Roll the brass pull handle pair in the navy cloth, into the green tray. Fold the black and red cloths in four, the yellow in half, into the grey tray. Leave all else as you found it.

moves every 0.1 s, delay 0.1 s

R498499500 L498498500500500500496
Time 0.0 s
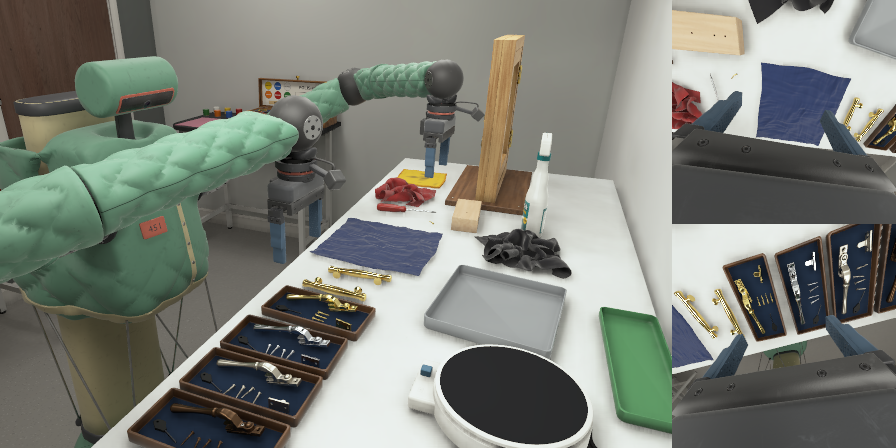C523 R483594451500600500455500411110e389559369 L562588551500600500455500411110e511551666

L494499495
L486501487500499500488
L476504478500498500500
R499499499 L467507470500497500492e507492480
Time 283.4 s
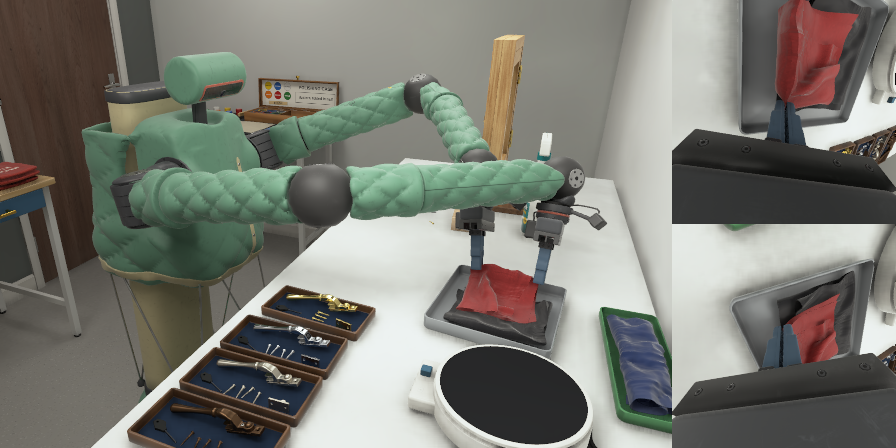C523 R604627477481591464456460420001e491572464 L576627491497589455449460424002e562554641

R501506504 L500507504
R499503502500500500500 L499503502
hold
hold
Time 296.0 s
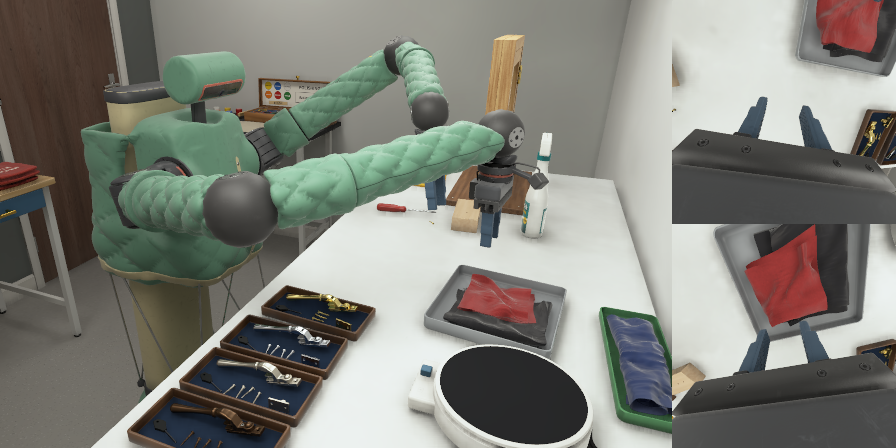C523 R575604486503600498449500414043e460566433 L555602528513597481446490416046e547526663

R479495537500502500500 L471497528502500499500e493495517
R479496537500502499503 L470498527502500499504e492493514
R478497538 L469498526502500499500
R478498537500501500500 L470498524502500499505
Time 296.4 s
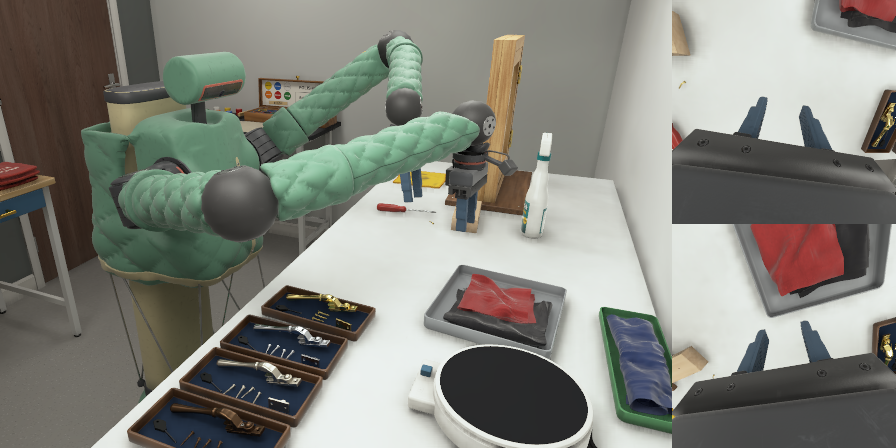C523 R567603501504600498447500415046e460564433 L543602539514597483446493416050e542523672

R478500537500502500500e507496507 L470499524502500499500
R479499537499502499504 L471499523502501499500e494497512
R477498537 L470499523e493496511
R476498537500501500500 L470499523502501499500
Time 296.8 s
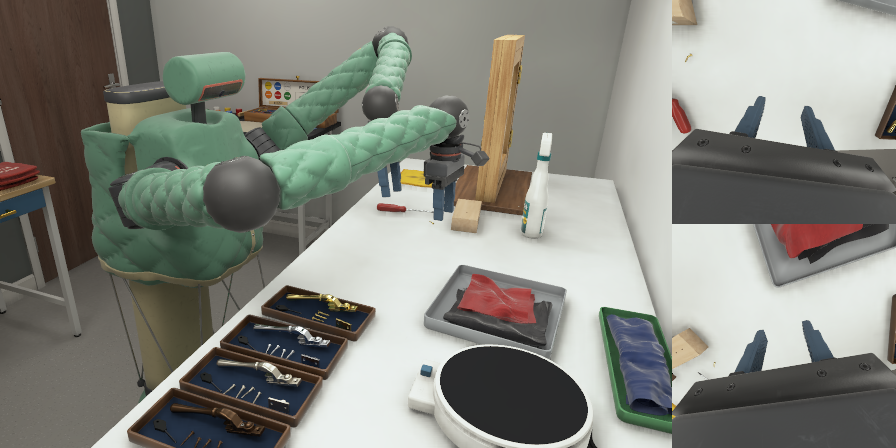C523 R558603517505600496445499416050e461561436 L531602549516598485445496416051e538520679

R476498536500502500500 L471500522502502499500
R476499536500502499503 L471500520502502500503
R475499537500502499500 L471501520501502500500e495498509
R476499534 L472500518501502499500
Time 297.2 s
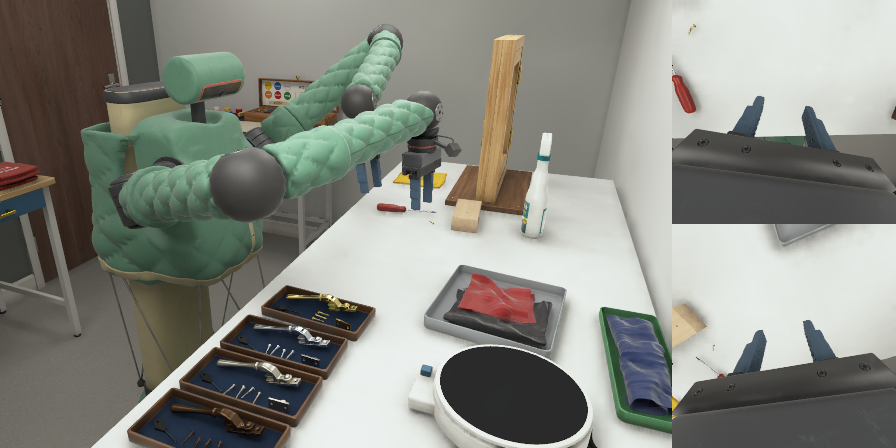C523 R548603532505600496443500418053e464558439 L520603558517598487443498418054e535518685

R480498529500501500500 L476500514
R485499520 L482500510501501500500
R491499511500501500500 L490500505
hold
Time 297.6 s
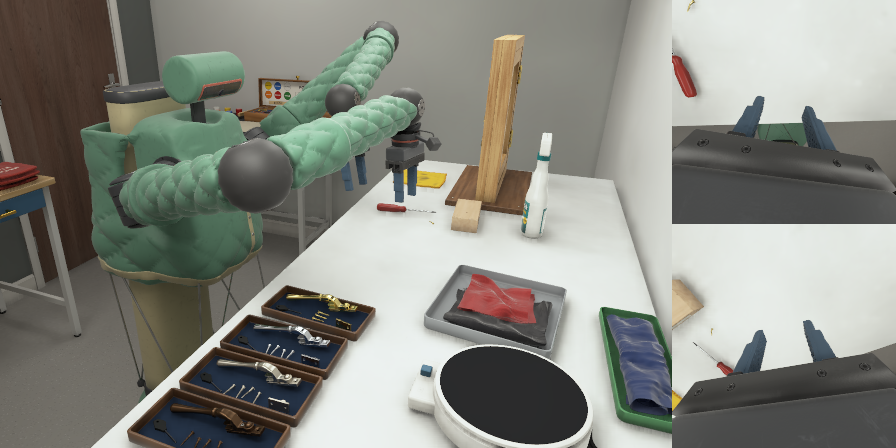C523 R542603541506600495442499419053e466556441 L512603563517598487442499419054e533517687

L498499499
hold
hold
hold
R498499499 L498499499
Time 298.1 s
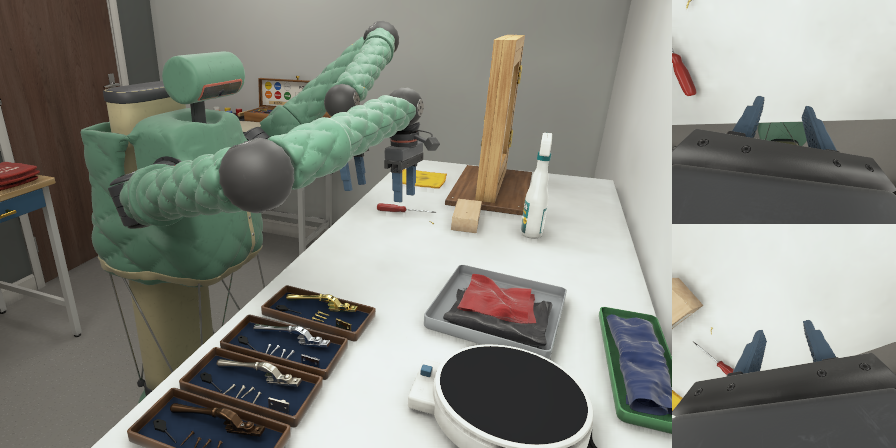C523 R542603541506600495442499419053e466556442 L512603562517598487442499419054e533517687

R498499498 L498499498
Re500501500
hold
hold
hold
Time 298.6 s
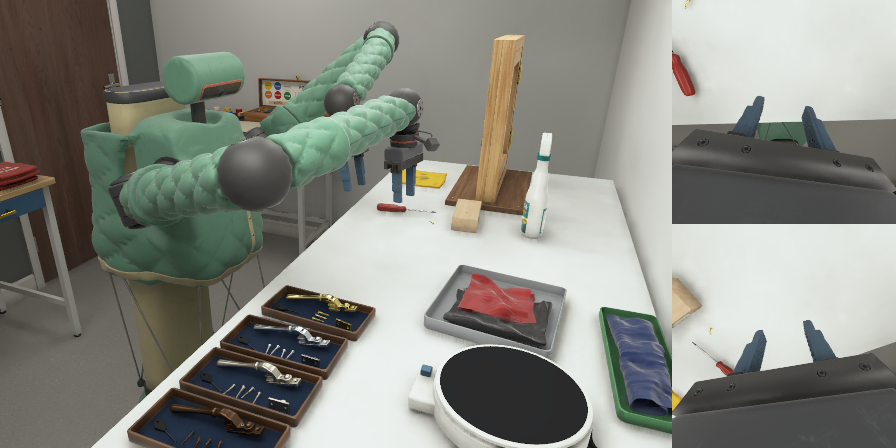C523 R541603541505600495442499419053e465556441 L512603562517598487442499419054e533517687

B502502505
B507507518
B513514536
B518520552
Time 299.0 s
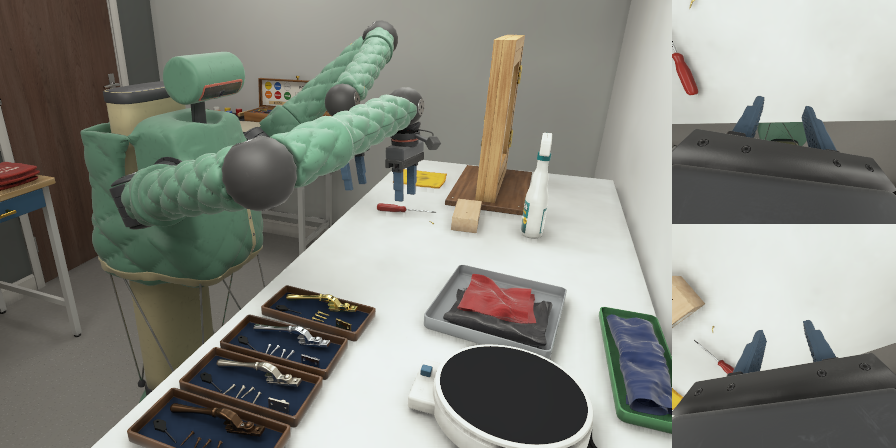C523 R545603546506600496445500417053e477556447 L515603566518598488445500417054e532517695

B521524560
B521524561
B518521552
B513515539
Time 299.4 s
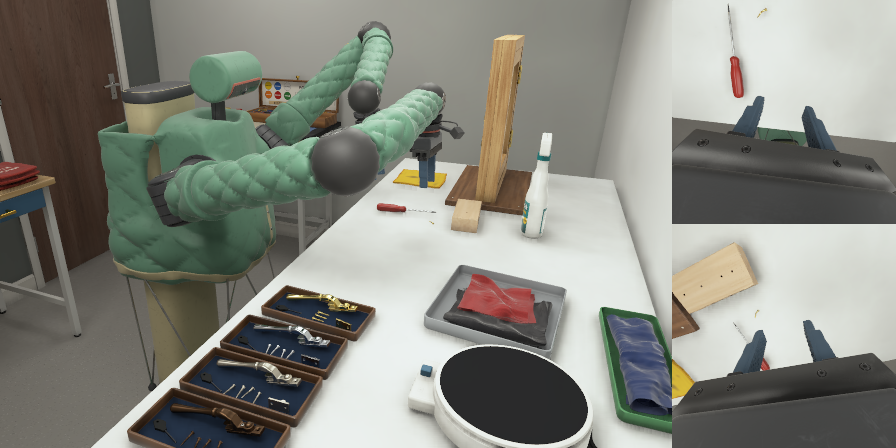C523 R565604579506600496459499409053e513556468 L532604594519598491459499409054e526517722

B506507519
hold
hold
hold
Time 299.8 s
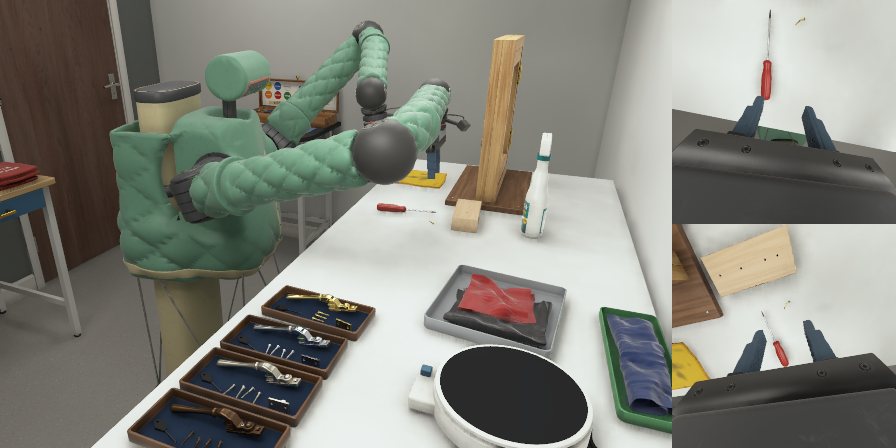C523 R567603587507600497464500407053e518556472 L534603601520598492464500407054e524517726

hold
hold
hold
hold
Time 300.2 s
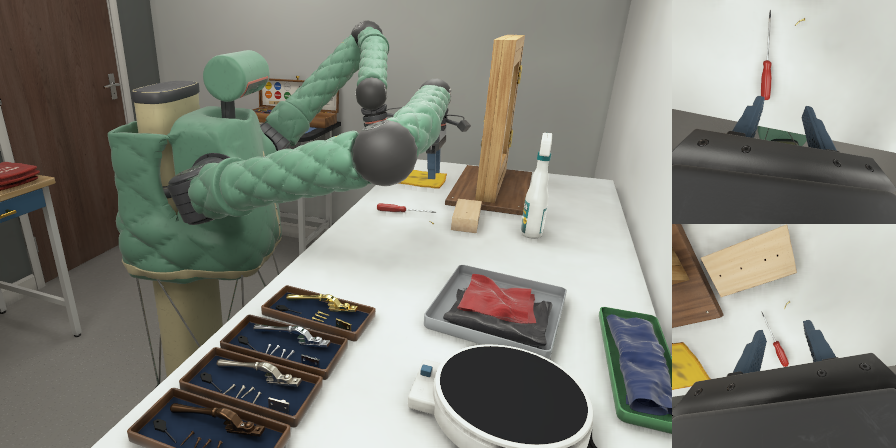C523 R568603589506600497464499407053e519556473 L535603602519598492464499407054e524517728

hold
hold
hold
R501499508 L501499508
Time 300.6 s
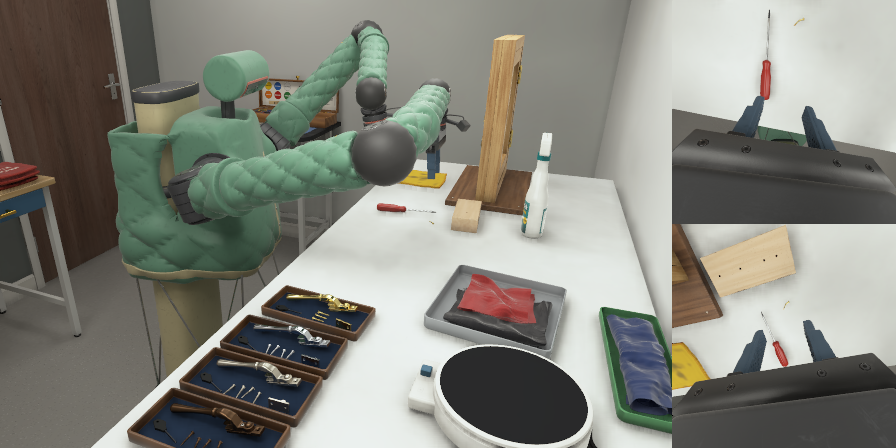C523 R568603588506600497464499407053e519556473 L534603601520598492464499407054e524517727

R502499518 L503499517
R504499530 L505499530
R506499538 L506500537e489523538
R507501542 L508501541e486526541
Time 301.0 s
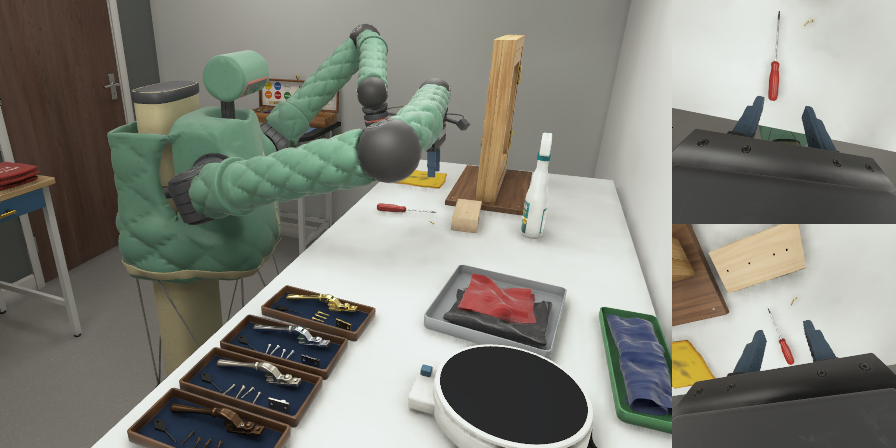C523 R570603597506600497464499407053e525555483 L536603610520598492464499407054e520524740

R507501541 L508501540e486528540
R508502539 L509501540501500500500e485531539
R508502539 L509501539e484532537
R508502539 L509502538e483534536
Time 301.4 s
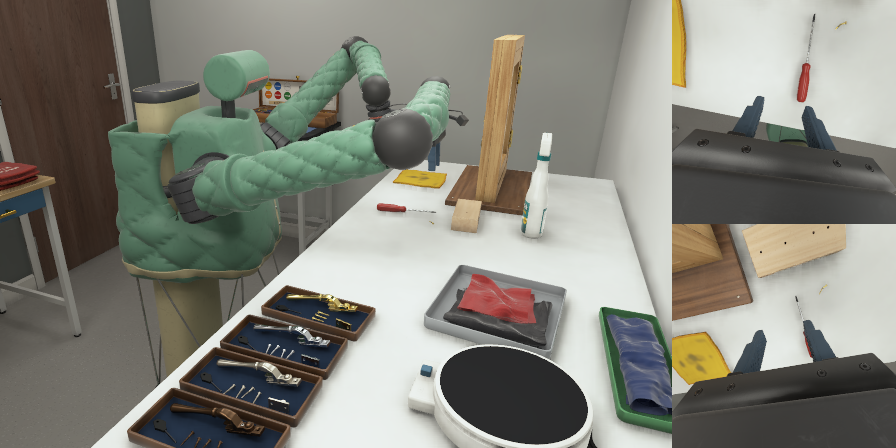C523 R573605614506600496464499407053e532554498 L540605627519598492464499407054e512536757

R508502541 L509502539e482536536
R509503540 L509503540e481537534
R509503539 L510503539e481537531
R509503539 L510503539e480540530
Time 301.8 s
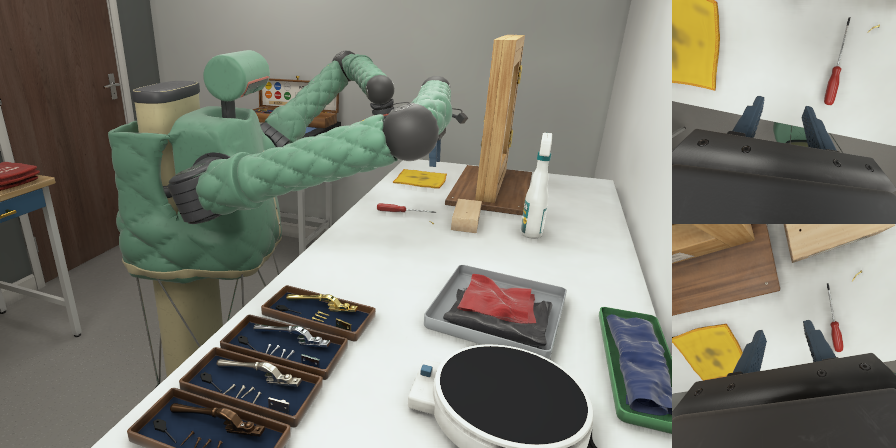C523 R577606631506600497464499407053e537554515 L544606644519598492464499407054e502551772

R510503539 L510503539e482546528
R510504540 L510504540e482552528
R510505541 L511505541
R511505541 L511505541
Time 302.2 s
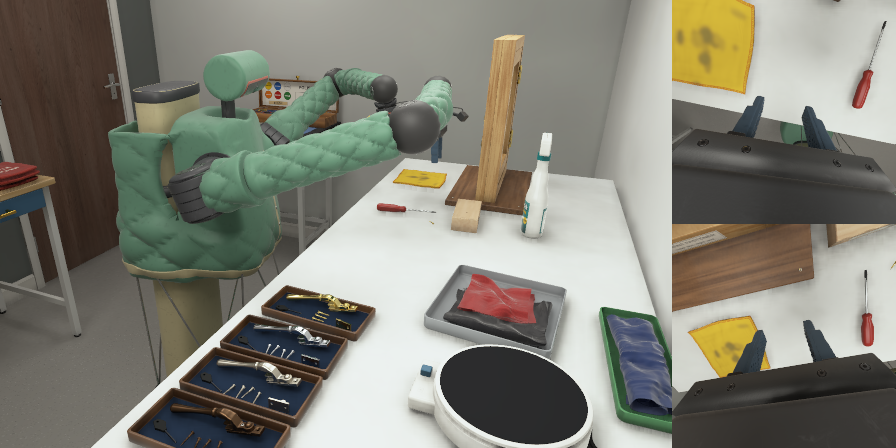C523 R582608649506600497464499407053e541556532 L549608661519598492464499407054e494570783

R511505540 L510505540
R511507540 L511507540
R511508539 L511508539
R512510536e502513545 L512510536
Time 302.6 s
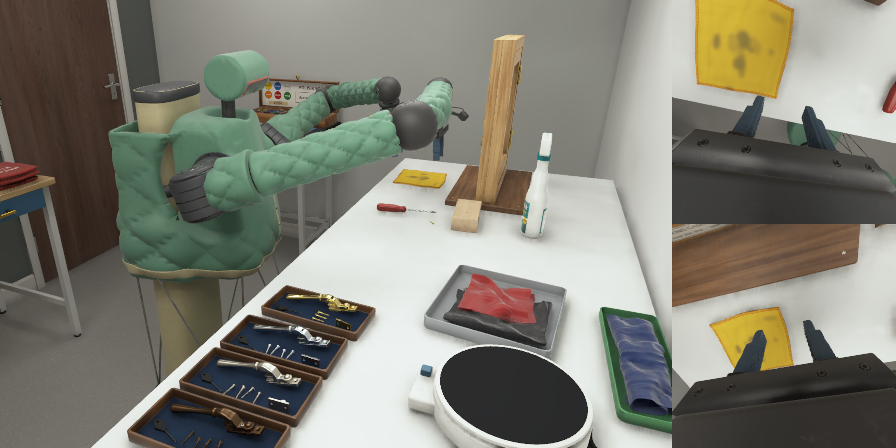C523 R587612666506600497464499407053e542559550 L554612678519598492464499407054e483586791

R512512534e500512544 L512511534
R512517530 L512516530
R510521527 L511521527
R508521520 L509521520
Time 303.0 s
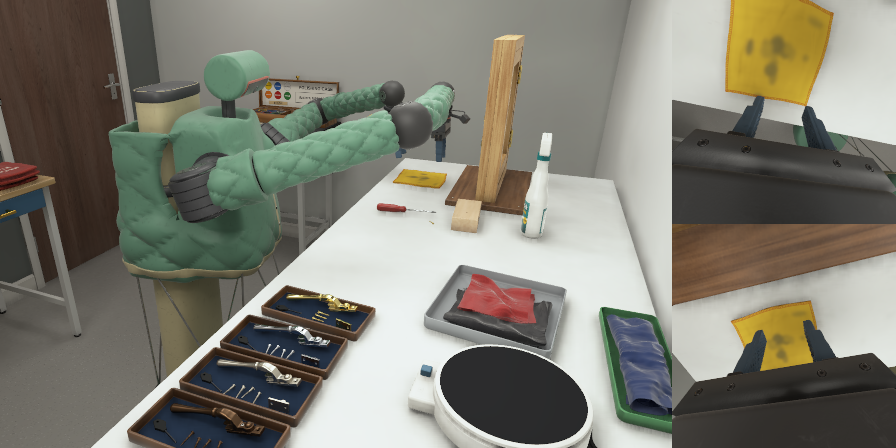C523 R592618680506600497464499407053e542564565 L559618693519598492464499407054e476598794

R506517513 L505517513
R503509506 L502509506
hold
hold
